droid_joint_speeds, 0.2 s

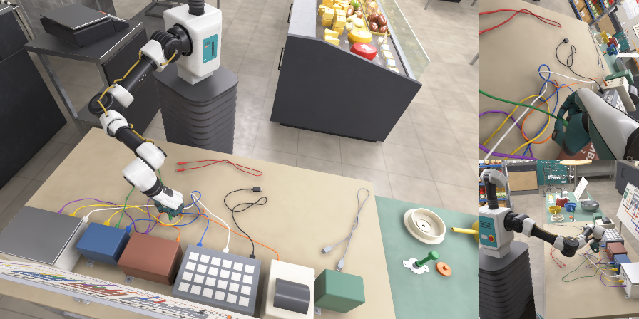R joints 5 68 90 83 -67 -58, 423 -549 66, 4 -27 -96, 63 75 -19, 0, tips 17 37 106, 19 54 108, 6 44 67, -10 42 60, -21 40 54. Torso joints 328. Base. Camera 874 -769 910, -39 53 -75, 75 66 7

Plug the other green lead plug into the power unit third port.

[0.23, -0.31, -0.37, -0.62, -0.05, 0.36, 1.00, 0.004, 0.009, -0.003, 0.003, -0.005, -0.004, 0.000, 0.000, 0.000, 0.000, 0.000, 0.000, 0.000, 0.000, 0.000, 0.000, 0.000, 0.000, 0.00]
